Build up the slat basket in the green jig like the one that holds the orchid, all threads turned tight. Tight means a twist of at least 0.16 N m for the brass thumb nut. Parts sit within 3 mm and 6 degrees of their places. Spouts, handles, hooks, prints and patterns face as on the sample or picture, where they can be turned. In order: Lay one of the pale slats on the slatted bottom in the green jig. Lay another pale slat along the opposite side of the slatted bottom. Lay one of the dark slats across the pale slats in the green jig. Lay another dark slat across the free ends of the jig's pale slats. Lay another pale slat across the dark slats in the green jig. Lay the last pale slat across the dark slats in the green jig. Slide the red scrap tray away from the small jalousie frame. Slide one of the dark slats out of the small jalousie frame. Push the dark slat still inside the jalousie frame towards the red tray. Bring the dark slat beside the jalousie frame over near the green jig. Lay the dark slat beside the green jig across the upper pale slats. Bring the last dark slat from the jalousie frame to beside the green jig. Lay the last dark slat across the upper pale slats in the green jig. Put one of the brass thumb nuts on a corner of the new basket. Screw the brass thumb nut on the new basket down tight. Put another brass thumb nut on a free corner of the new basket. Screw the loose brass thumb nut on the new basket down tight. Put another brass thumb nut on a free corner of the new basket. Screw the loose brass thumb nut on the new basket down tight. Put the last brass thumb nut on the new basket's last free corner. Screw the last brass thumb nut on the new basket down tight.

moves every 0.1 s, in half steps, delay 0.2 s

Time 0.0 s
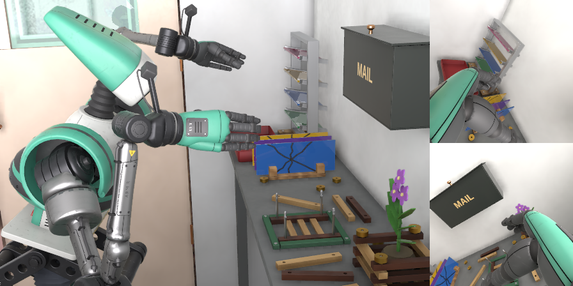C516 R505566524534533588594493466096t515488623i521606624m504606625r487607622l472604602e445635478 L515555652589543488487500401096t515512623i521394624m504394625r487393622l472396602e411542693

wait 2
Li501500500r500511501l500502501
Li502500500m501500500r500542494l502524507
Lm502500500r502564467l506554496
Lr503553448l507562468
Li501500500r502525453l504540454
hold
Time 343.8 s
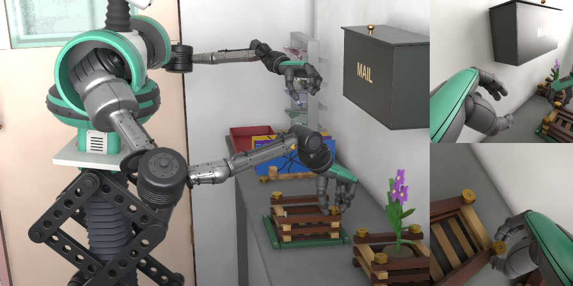C516 R565631563498600498572503569029t515525624i524569626m507570626r490540560l479540554e474587512 L560578648506571430417543536032t515477624i524429625m506430625r490460566l479461559e467564735

R500496500504424499500
R500496500502448500500t500504500i500493500
R500498500t500504500i500498499
Rt500503499i500496498m500498499r500500499
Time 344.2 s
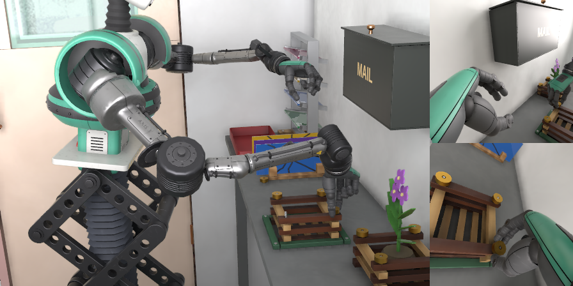C516 R565631563499600500526501597022t515529624i524564626m507569626r490540566l479539560e483584518 L560578648506571430417543536032t515477624i524429625m506430625r490460566l479461559e467564735

Rt500506498i499495498m500496499r500500497l500500498
Rt500504499i499495499l501500497
R500500500500520500500t500506498i499494499m500497499r500500497
R500500500498550500500t501508498m500497499r500500497l501501497
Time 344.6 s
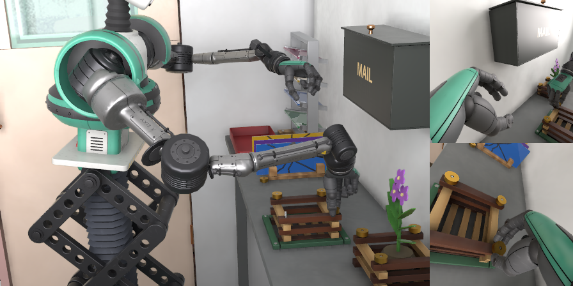C516 R565631563499600500526501597019t515530624i524563626m507566625r491540564l479539558e483584518 L560578648506571430417543536032t515477624i524429625m506430625r490460566l479461559e467564735

R500500500498576500500t501511497i499493498m500497499
R500500500500590498500t502512497m499496499r500500497l500500498
R500500500500596498500t502513496i498492497m499495498r499500497l500500498
R500500500500598500500t503514496i498491497m499494498l500500498
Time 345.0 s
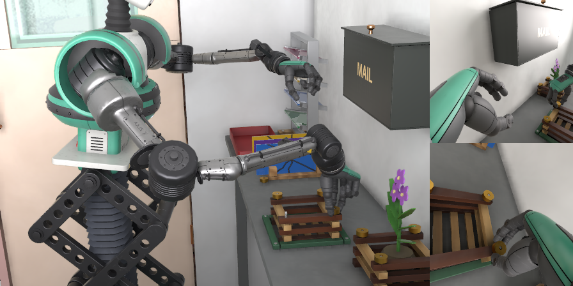C516 R565631563499600499567502574018t514531624i524563626m507566625r491540561l479540555e475586512 L560578648506571430417543536032t515477624i524429625m506430625r490460566l479461559e467564735

R502500500500598500500r500501497l500501498
R502498500500600500500t503510498i498492498m500496499l500501498
R502498500500592500500t503510497r500501498l500501498
R500498500498580500500r499501499
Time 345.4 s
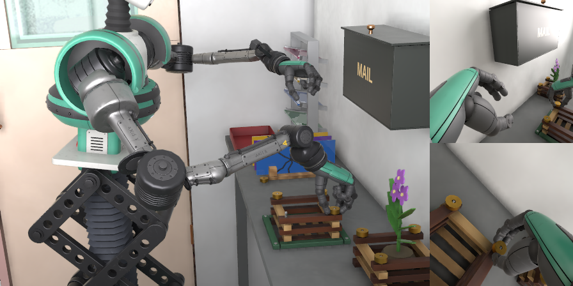C516 R565631564499600500600501504018t514531624i524562626m506566625r490541557l479541552e471591514 L560578648506571430417543536032t515477624i524429625m506430625r490460566l479461559e467564735

R500498498498554500500r499501499l500501499
R500500498498524500500t504512496m500495498
Rr500502499
Rt505514496i498491497
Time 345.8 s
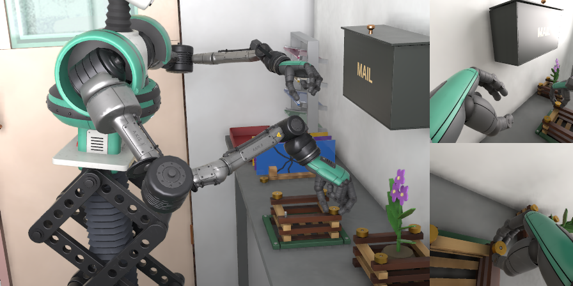C516 R565631564499600500596501472018t513531624i524562626m506565625r490542556l478542551e473595521 L560578649506571430417543536032t515477624i524429625m506430625r490460566l479461559e467564735

R500498498500500500500t504513496m500495498
R501498496t502506499i499496499m500498499r500499500
R501498496500496500500t499500500i500501500m500501500
R501498496500472500500t500499500
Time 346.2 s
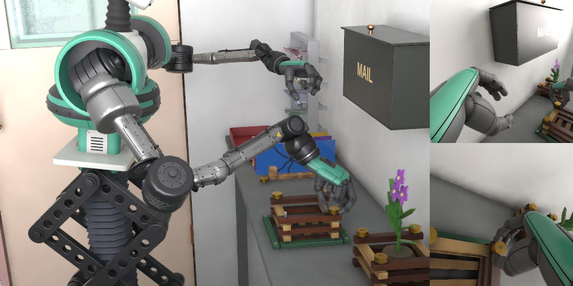C516 R565631564499600500596501472018t514531624i524562626m506565624r490543556l478542551e473595521 L560578649506571430417543536032t515477624i524429625m506430625r490460566l479461559e467564735

R501498494500442500500t500499500i500502500m500502500
R499498494500416500500t500498500i500502500m500503500
R499498496502398500500t499497500i500503500m500503500
R501498496502392500500m500501500
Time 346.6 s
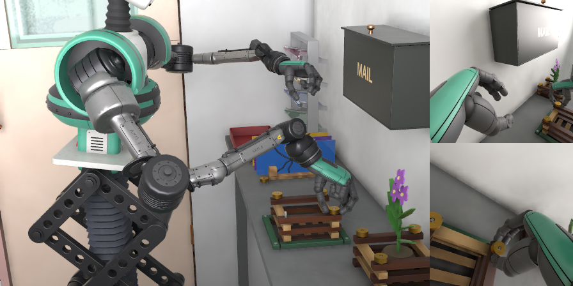C516 R565631563499600499600501508022t514529624i524565626m506567625r490542556l478542551e471592515 L560578648506571430417543536032t515477624i524429625m506430625r490460566l479461559e467564735

R503498496502394498500i500502500m500499500
R502498498502394498500
R502498500504392501500t502500500i499498499m500501500r500499502l500499502
R500496502504396501500t502501500i499496499r500498510l501497509
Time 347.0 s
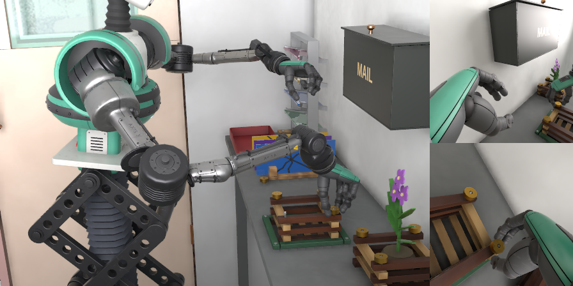C516 R565631562499600498566502575027t513526624i524569626m506568625r490542556l478542551e475585512 L560578648506571430417543536032t515477624i524429625m506430625r490460566l479461559e467564735

R500496500502408498500t502505499i499494499m500499500r500499509l501498507
R500496500502438498500t501511497i499493498m500495499r500500504l501499503
R500498500500472500500t502517495i499490497m500492498r500500497l501500498
R498498498t501514496i499490497r500500497l501500497
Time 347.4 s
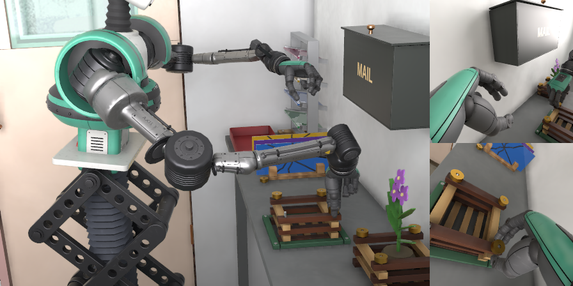C516 R566631563499600500506500600020t515531623i523566625m506566624r490541564l479539558e487581521 L561578649506571430417543536032t515477624i524429625m506430625r490460566l479461559e467564735

Rt500505499i499494499m500499500r500500497
R498498498i499494499r500500497l500500498
Rt500503500i499494499l500500498
R498500498500502500500t500501500i500495499m500501500r500501497l500500498
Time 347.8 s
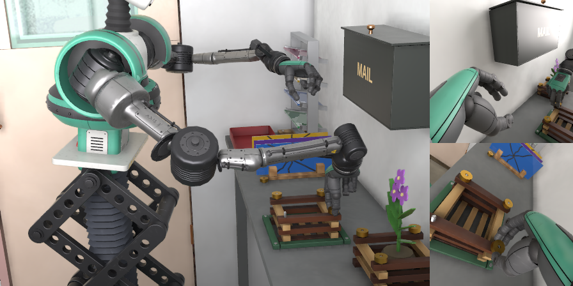C516 R566631562499600499505501600019t515532623i523567626m506565624r490540560l479539555e488581522 L560578648506571430417543536032t515477624i524429625m506430625r490460566l479461559e467564735

R496500499500504500500t501510497i499490497m500497498l500501499
R496500499500506500500t502520492i498485495m500492496l500501499
R496500499500512500500t503525490i498483495m500489496r500501499l500501499
R498498500500524500500t503525490i498483494m500489496l500501499
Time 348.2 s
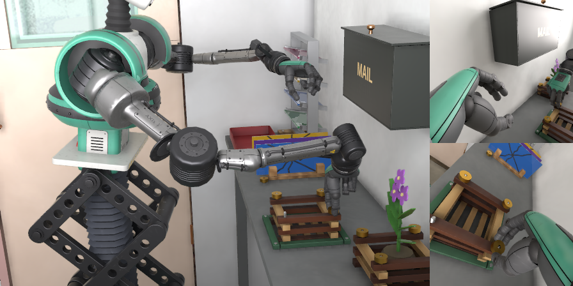C516 R565631563499600500507501600017t515533623i524566625m506565623r490541558l479540553e487581521 L560578648506571430417543536032t515477624i524429625m506430625r490460566l479461559e467564735

R498498500500534500500t503517495i498487496m500493498r500501498l500501499
R498498498500540500500t504519493i497487496m499492497l500501499
R500498498500544500500t506518493r499501499
R500500498500546498500t507521492i497486495m499490496
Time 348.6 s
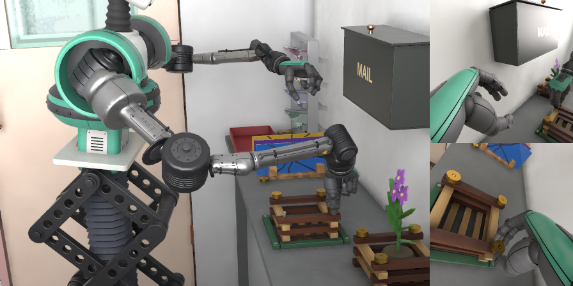C516 R565631563499600500529501596016t512533623i524564625m507565624r490542556l478541552e482584517 L560578648506571430417543536032t515477624i524429625m506430625r490460566l479461559e467564735

R500498498500546498500t509524491i497485495m500489496
R500498498500546500500t509525490i497484495
R500498498500538500500t510525490m500488496
R500498498500526500500i497484494m499488495e487496488
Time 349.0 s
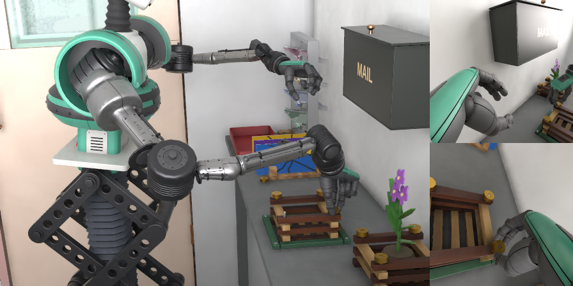C516 R565631563499600500559501581015t511534623i524564625m507565624r490543556l478542551e476585512 L560578648506571430417543536032t515477624i524429625m506430625r490460566l479461559e467564735

R502498498500518500500
R502498498500516500500
R500498498498516500500t511525489
R500500500500500500500
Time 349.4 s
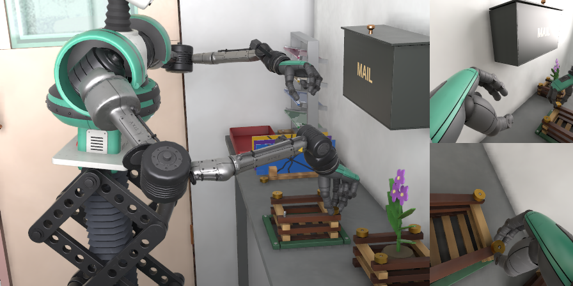C516 R565631563499600500571501571015t511534623i524564625m506564624r490543556l478542551e474585511 L560578649506571430417543536032t515477624i524429625m506430625r490460566l479461559e467564735

hold
Rt512526489
hold
hold
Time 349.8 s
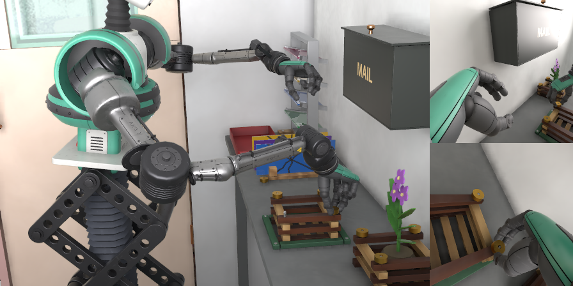C516 R565631563499600500570501571016t512533623i523564625m506564624r490543556l478542551e474585511 L560578648506571430417543536032t515477624i524429625m506430625r490460566l479461559e467564735

Rt512525490m499489496
Rt506512496i499492498m500495498
Rt499500500i500501500m501500500
Rt500499500m500501500
Rt500499500i500502500m500502500
Rt501498500i500502500m499502500
Rt501497500i500503500m500503500
Rt501497500i499503500
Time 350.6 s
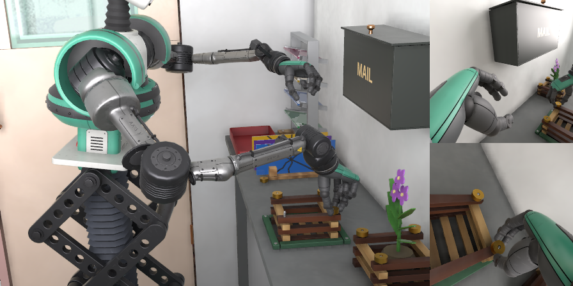C516 R565631563499600500571501571020t511531623i524567626m506566624r490543556l478542551e474585511 L560578648506571430417543536032t515477624i524429625m506430625r490460566l479461559e467564735

Rt501496500i500501500m500501500r500499502l500499501
Rt502496501r500499504l500500503
Rt502497501m500500501l501498505
Rt502498501m500501501r500499507l501499503
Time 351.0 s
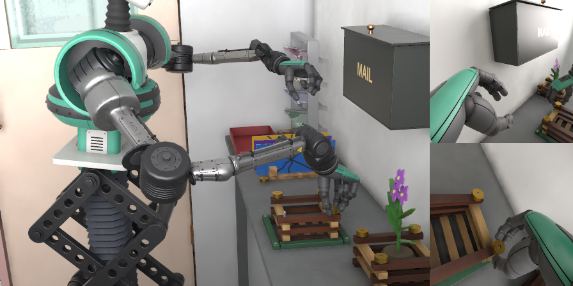C516 R565631563499600500571501571027t513526624i524569625m506568624r490542559l478541553e474585511 L560578648506571430417543536032t515477624i524429625m506430625r490460566l479461559e467564735

Ri500501500r500499505l501498504
Rr500499505
Rr500500502l501499503
Rl500500502
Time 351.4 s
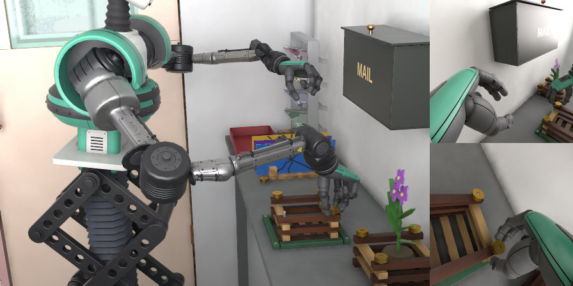C516 R565631563499600500571501571029t514525624i524569625m506569625r490540564l479539557e474585511 L560578648506571430417543536032t515477624i524429625m506430625r490460566l479461559e467564735

Rr500500501
hold
R500498502
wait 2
R498496502t501499500
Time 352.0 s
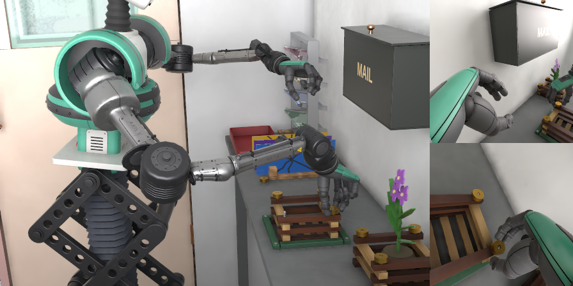C516 R565631563499600500571501571030t514525624i524570625m506569625r490540566l478539559e474585511 L560578648506571430417543536032t515477624i524429625m506430625r490460566l479461559e467564735

R497480506m500501500
R492464515500502498500
R482464546502504498500
R468476576504506497500
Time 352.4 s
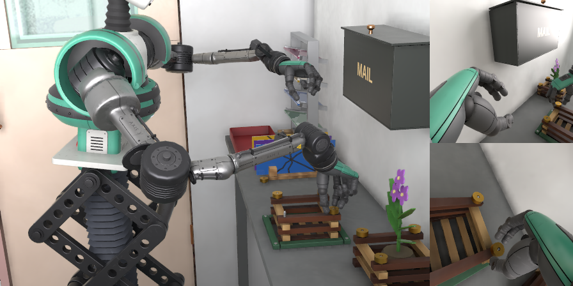C516 R564626566500600501571500570031t515524624i524570625m506570625r490540566l478539559e474584510 L560578648506571430417543536032t515477624i524429625m506430625r490460566l479461559e467564735

R461490596504506497500
R458500599505506495500
R458504601505508495500
R458506599505508495500
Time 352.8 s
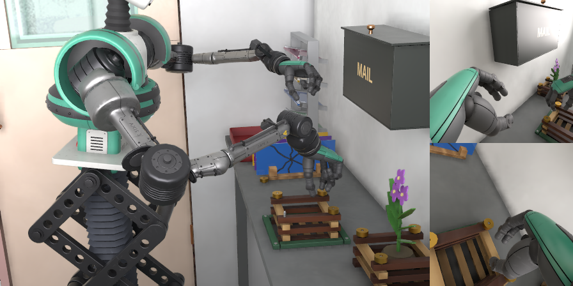C516 R557624583502600503574496567031t515524624i524570625m506570625r490540566l478539559e473588513 L560578648506571430417543536032t515477624i524429625m506430625r490460566l479461559e467564735

R458504599503506494500
R458504601503506496500
R458504601504508497500
R458504601505508495500
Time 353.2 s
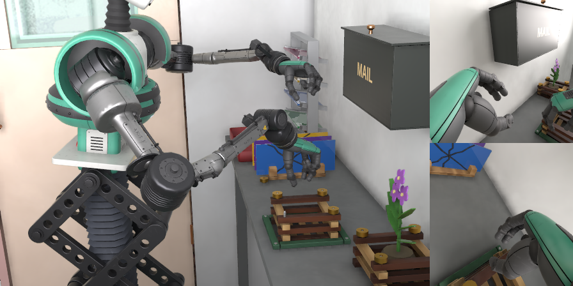C516 R548625604506600506577492563031t515524624i524570625m506570625r490540566l478539559e474595522 L560578648506571430417543536032t515477624i524429625m506430625r490460566l479461559e467564735

R458504599505506495500
R458504599503506494500
R458504599503508494500
R458506599503508494500
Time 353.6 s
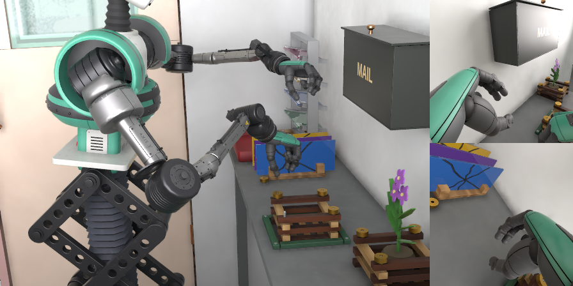C516 R538626629511599508581486558031t515524624i524570625m506570625r490540566l478539559e475602535 L560578648506571430417543536032t515477624i524429625m506430625r490460566l479461559e467564735

R458508599503506494500e498518574
R459514597505506495500e494516574
R462528588505506495500e487516567
R468542574503506494500e480514558
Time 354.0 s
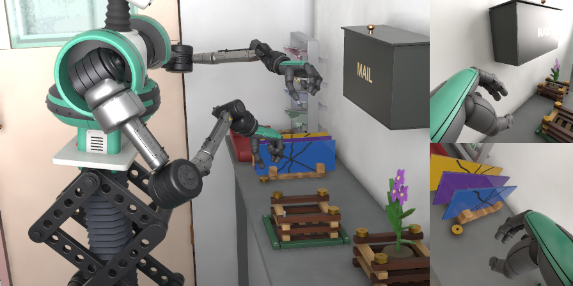C516 R531628647515598510583482554031t515524624i524570625m506570625r490540566l478539559e474606552 L560578648506571430417543536032t515477624i524429625m506430625r490460566l479461559e467564735

R479544552503506494500e481510540
R488536529
R495522509
R498506502
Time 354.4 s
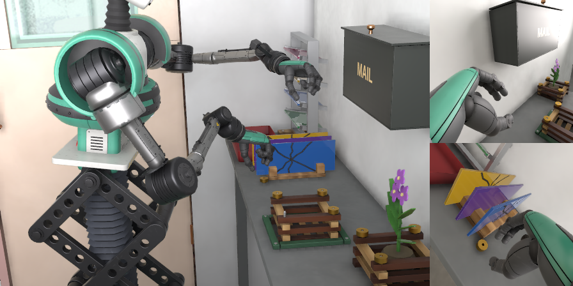C516 R526637659519598511584479550031t515524624i524570626m506570625r490540566l478539559e471609561 L560578649506571430417543536032t515477624i524429625m506430625r490460566l479461559e467564735

hold
hold
hold
Re523488491
Re547472482
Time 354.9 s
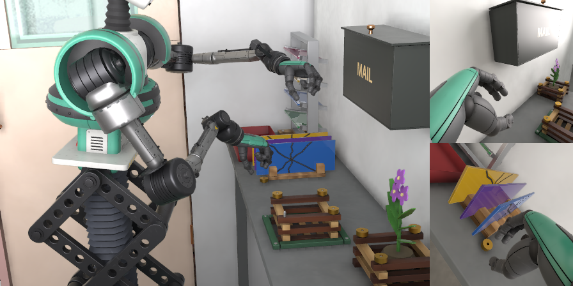C516 R526637659519598511584478550031t515524624i524570626m506570625r490540566l478539559e470609561 L560578648506571430417543536032t515477624i524429625m506430625r490460566l479461559e467564735

Re557464479
R500500500e555460483
Re554456487
R502498500500504502500t500501500i500499500e545460494
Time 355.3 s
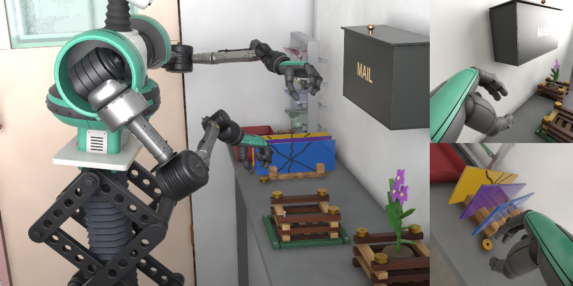C516 R526638659519598511584478550031t515524624i524570626m506570625r490540566l478539559e481602557 L560578648506571430417543536032t515477624i524429625m506430625r490460566l479461559e467564735

R504502501497512504500t500506499i500497499m500498499r500500499l501500499e523480511
R505506505497522506500t500501500i500499500m500499500r501500500l501500500
R507510509496536512500r501500500e499498552
R511512512496546514500r500500501l500500501e505488565
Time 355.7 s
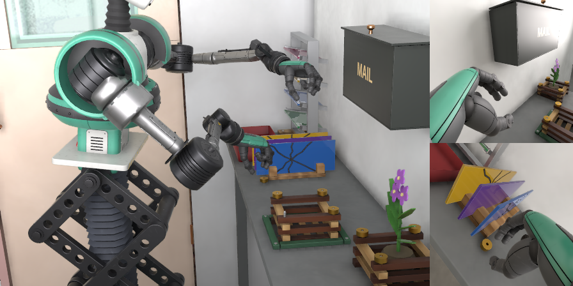C516 R527639660517598508590482540027t515527624i524568625m506569625r490540566l479539559e486597559 L560578648506571430417543536032t515477624i524429625m506430625r490460566l479461559e467564735

R515514512496550516500r499500500e509480572
R515516510496552516500e505478571
R513512510498548514500e503476567
R509510507498542512500e502474557
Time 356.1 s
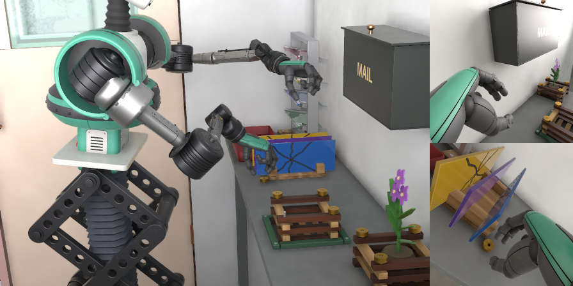C516 R529642662508600501599492509029t515525624i524569625m506569625r490540566l479539560e487594574 L560578648506571430417543536032t515477624i524429625m506430625r490460566l479461559e467564735

R507508505499532510500e500482542
R506506503501522506500e496490528
R504504503501510504500
hold
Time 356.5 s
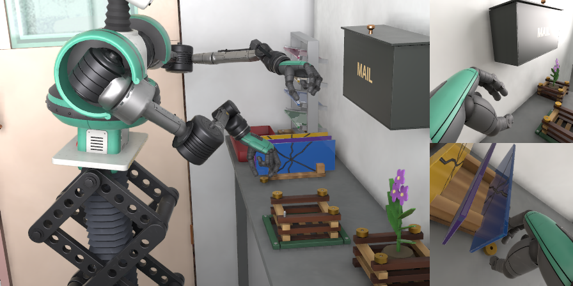C516 R531644663501600500599499483029t515525624i524569625m506569625r490540566l479539560e487590583 L560578649506571430417543536032t515477624i524429625m506430625r490460566l479461559e467564735

hold
hold
R500506500
R500512500
R500514502
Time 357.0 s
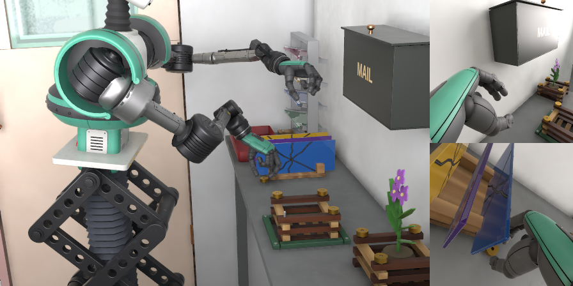C516 R531644663500600500599500483029t515525624i524569625m506569625r490540566l479539560e487590583 L560578648506571430417543536032t515477624i524429625m506430625r490460566l479461559e467564735

R500514502
R500514500
R500510500
R500506502
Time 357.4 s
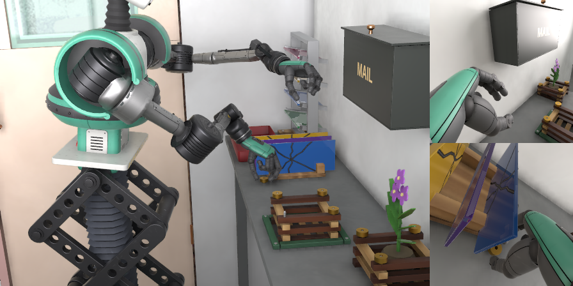C516 R531647663500600500599500483029t515525624i524569625m506569625r490540566l479539560e486591584 L560578648506571430417543536032t515477624i524429625m506430625r490460566l479461559e467564735

hold
hold
R500500500498500500500t500503500i500497500m500498500
Rt500505500i500495500m500495500
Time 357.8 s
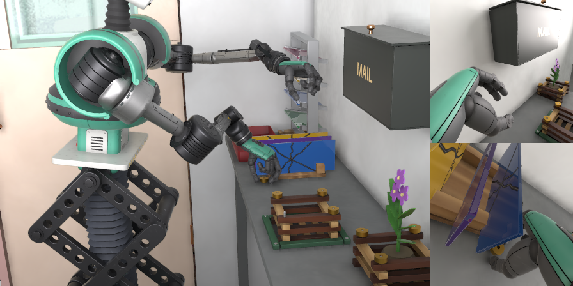C516 R531648663500600500599500483029t515525624i524569625m506569625r490540566l479539560e486591585 L560578648506571430417543536032t515477624i524429625m506430625r490460566l479461559e467564735

Ri500494500
Rt500505500i500494500m500495500
Rt500502500i500499500m500495500
Rt500499500m500495500
